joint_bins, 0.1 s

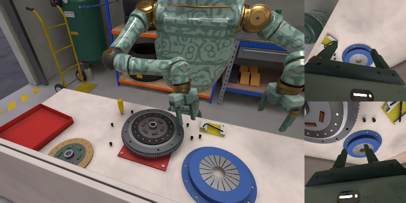R joints 69 16 -89 110 73 -91 75, 393 54 160, 29 30 -91, -73 68 -1, 52. L joints 21 67 -19 128 118 -128 28, 337 353 210, 0 0 -100, 87 49 0, 102. Torso joints 401. Base. Camera 923 92 642, -75 -27 -60, -33 94 -1

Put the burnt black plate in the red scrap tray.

128 128 128 128 128 128 128 122 128 128 128 128 128 128 128 236 128 128 108 128
